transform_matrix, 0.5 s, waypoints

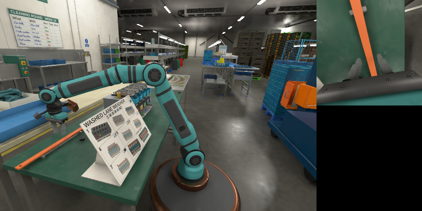R 167 799 77, 0 0 -100, 50 87 0, 46. Base. Camera -708 437 531, 91 -23 -34, -23 -97 2
matrix: -0.867 0.498 0.002 0.167 0.498 0.867 0.000 0.799 -0.002 0.001 -1.000 0.077; gripper: 0.046
base: 0.000 0.000 0.000

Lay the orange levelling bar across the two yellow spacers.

matrix: -0.868 0.497 0.000 0.165 0.497 0.868 0.002 0.799 0.001 0.001 -1.000 0.027
